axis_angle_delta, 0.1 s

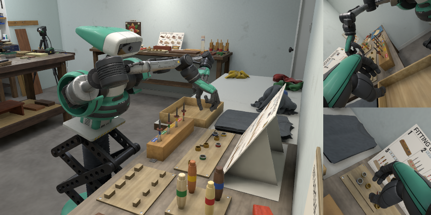R 559 53 146, 0 -1 -100, 92 39 0, 29, tips 15 25 125, 24 69 125, 6 69 126, -10 41 66, -21 39 60. L 427 291 149, 3 -34 -94, -8 94 -34, 34, tips 15 -22 125, 21 -71 125, 4 -71 126, -12 -72 122, -27 -74 109. Base. Camera 901 -1038 524, -43 84 -32, 89 45 0

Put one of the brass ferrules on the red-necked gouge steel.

right position: 3.8 -0.5 -5.2; rotation: 0.14 0.02 0.99 5.0; gripper: 2.9; thumb: 0.0 0.0 0.0; middle: 0.0 0.0 0.0; little: 0.0 0.0 0.0
left position: 0.0 0.0 0.0; gripper: 3.4; thumb: 0.0 0.0 0.0; index: 0.0 0.0 0.0; middle: 0.0 0.0 0.0; little: 0.0 0.0 0.0
base: 0.0 0.0 0.0
